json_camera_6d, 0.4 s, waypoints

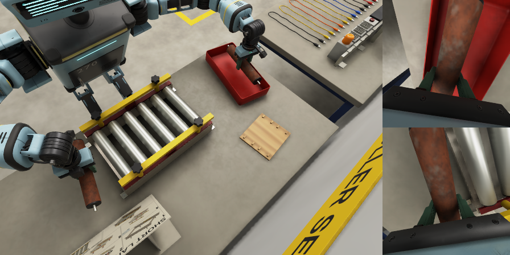R -371 158 801, -3 49 87, 89 -38 24, 47. L 262 -315 1155, -2 49 87, -89 39 -24, 47. Base. Camera 1716, 3 -49 -87
{"right": {"position": [-0.371, 0.158, 0.801], "rotation": [-0.450, -0.783, 0.428, 0.893, -0.380, 0.243], "gripper": 0.047}, "left": {"position": [0.262, -0.315, 1.155], "rotation": [0.453, 0.784, -0.425, -0.891, 0.385, -0.239], "gripper": 0.047}, "base": [0.000, 0.000, 0.000]}

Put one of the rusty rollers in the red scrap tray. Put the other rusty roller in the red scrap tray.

{"right": {"position": [-0.371, 0.157, 0.799], "rotation": [-0.450, -0.783, 0.429, 0.893, -0.380, 0.243], "gripper": 0.037}, "left": {"position": [0.260, -0.294, 1.195], "rotation": [0.452, 0.784, -0.425, -0.892, 0.385, -0.238], "gripper": 0.037}, "base": [0.000, 0.000, 0.000]}
